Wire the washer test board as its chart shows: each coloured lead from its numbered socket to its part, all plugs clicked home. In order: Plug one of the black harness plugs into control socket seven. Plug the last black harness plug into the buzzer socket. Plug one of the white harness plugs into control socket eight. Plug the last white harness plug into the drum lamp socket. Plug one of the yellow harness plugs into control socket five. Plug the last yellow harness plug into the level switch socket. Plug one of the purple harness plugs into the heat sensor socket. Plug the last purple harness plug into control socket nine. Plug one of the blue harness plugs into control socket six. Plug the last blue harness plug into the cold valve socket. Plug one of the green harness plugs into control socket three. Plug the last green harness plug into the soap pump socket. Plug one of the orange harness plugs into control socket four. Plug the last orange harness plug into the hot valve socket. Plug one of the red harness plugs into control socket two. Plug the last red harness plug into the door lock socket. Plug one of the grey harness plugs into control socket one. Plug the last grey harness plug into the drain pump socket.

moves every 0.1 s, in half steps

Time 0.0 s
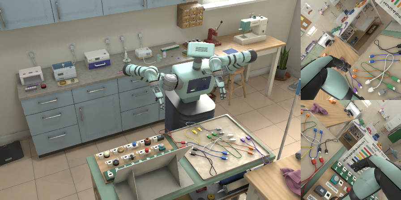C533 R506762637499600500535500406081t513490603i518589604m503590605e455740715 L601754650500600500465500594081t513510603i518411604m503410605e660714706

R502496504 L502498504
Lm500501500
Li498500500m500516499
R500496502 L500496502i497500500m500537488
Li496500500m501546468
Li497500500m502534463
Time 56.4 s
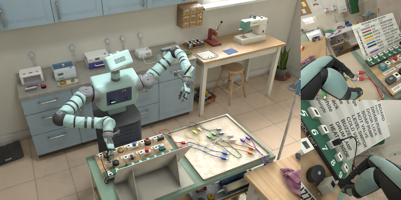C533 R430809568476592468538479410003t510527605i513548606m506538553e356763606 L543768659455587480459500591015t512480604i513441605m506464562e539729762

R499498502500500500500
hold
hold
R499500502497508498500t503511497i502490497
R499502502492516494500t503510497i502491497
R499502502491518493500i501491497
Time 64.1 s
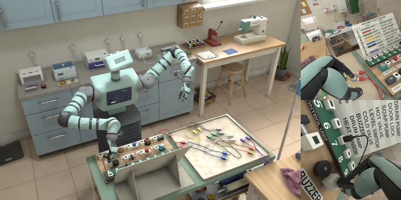C533 R431811568458589481541500409003t513527604i513548605m505537557e364764603 L543768659455587480459500591015t512480604i513441605m506464562e539729762

R498498503t502520493i504480491
R498506503496502502500t504529487i506471484m500500498
R498512503495502504500t504532484i507468481m500500498
R496514505498502503500t505532484m500500498
R495516506i507468480m500500498
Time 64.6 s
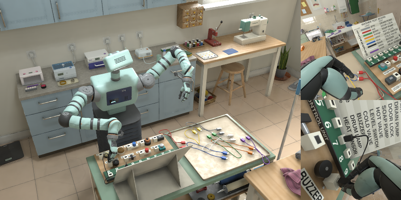C533 R431812568457588479540498408002t512528604i513548606m505537554e366764603 L543768659455587480459500591015t512480604i513441605m506464562e539729762

Rm500501498
R496514505
R498516503e506502499
R497514500
R496510499
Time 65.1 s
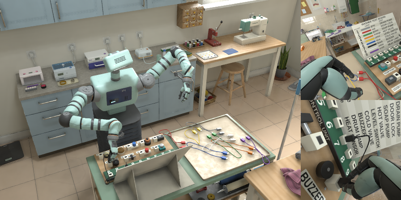C533 R431813568457588479540498408002t511529604i513548606m505538553e366764603 L543768659455587480459500591015t512480604i513441605m506464562e539729762

R493510499
R489512501
R488512503
R491512505
R491514508
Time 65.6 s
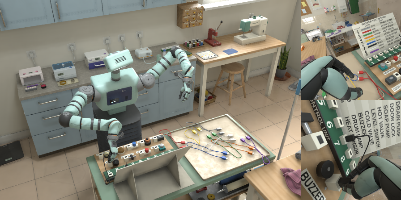C533 R431813569457588479540498408001t511530603i513549606m505538553e366764603 L543768659454587480459500591015t512480604i513441605m506464562e539729762

R492514507
R496516505
hold
R496514502
R494514501
R492514501
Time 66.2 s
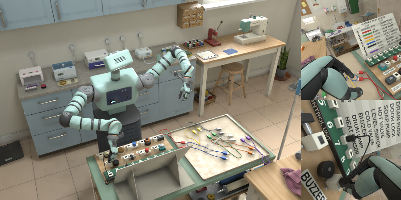C533 R431813569457588479540497408001t510530603i513550606m505538553e366764603 L543768659455587480459500591015t512480604i513441605m506464562e539729762

hold
hold
hold
R494504501t505523490i506471485
R496496502t504517494i504476490
R498494503t504513495i504481492
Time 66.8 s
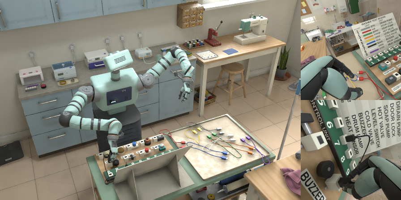C533 R431813569457588479540498408002t511529603i513550606m505538553e366764603 L543768659455587480459500591015t512480604i513441605m506464562e539729762

R498492503t503511497i503484494
Rt502509497i503486495
Rt501508498i502488496
Rt500507498i500489496
Ri500490497
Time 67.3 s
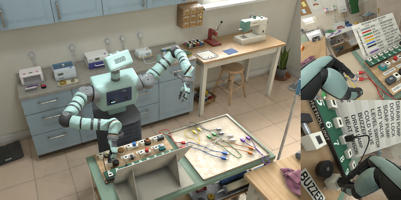C533 R431813568456588480540499408004t512528604i513550606m505538553e366763603 L542768659455587480459500591015t512480604i513441605m506464562e539729762

Rt500506498i501491497
Rt500504499i501493498
Rt500501500i500497500
Rt500499500i500500499
Rt500499500i500501500
Rt500498500i500501499
Rt500497500i500502500
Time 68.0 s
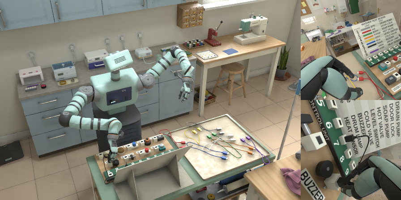C533 R431812569456588480540499408006t511526604i513552606m505538553e366763603 L543768659455587480459500591015t512480604i513441605m506464562e539729762

Rt501494500i500506499m500500501
Rt501493500i500509499m500499505
Rt501496500i500506499m500499504
Rm500499506
Rm500500505
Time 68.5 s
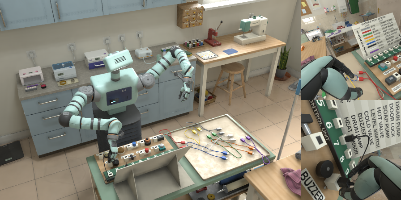C533 R431812569456588480540499408016t512519604i513560605m505537558e366763603 L543768659455587480459500591015t512480604i513441605m506464562e539729762

Ri500499500m500500504
R500494503
R511474506m500500501
R521450509501502496500m500500501
R534424508505506486500
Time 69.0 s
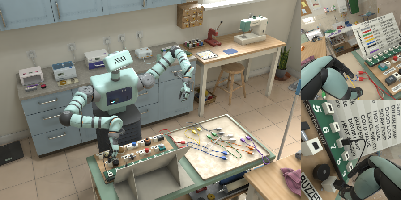C533 R434807570457588480540499408016t512519604i513559605m505537562e368760603 L542768659455587480459500591015t512480604i513441605m506464562e539729762

R542410507510510475500
R544418501513514464500
R540434493513518457500
R541452489514518453500
R543468487512518451500
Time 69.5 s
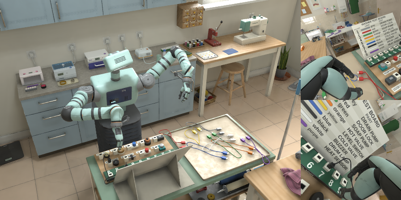C533 R447788569488599496526499403016t512519604i513559605m505537562e372753604 L543768659455587480459500591015t512480604i513441605m506464562e539729762

R544480489509518452500
R545488487508518451500
R547494488508518451500
R549498489505520451500
R549500489502520448500
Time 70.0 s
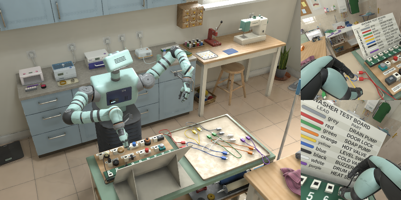C533 R461786566529596502509500400016t513519604i513559605m505537562e373759603 L543768659455587480459500591015t512480604i513441605m506464562e539729762

R547502491501518450500
R549504492498518450500
R549504492496518449500
R545502494497518452500
R539502495496516456500
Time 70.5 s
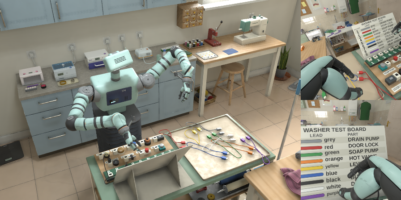C533 R478786563572569493490500401016t513519604i513559605m505537562e376771602 L543768659455587480459500591015t512480604i513441605m506464562e539729762

R531502496494512465500
R522502497494510475500
R510500500497506485500
hold
hold
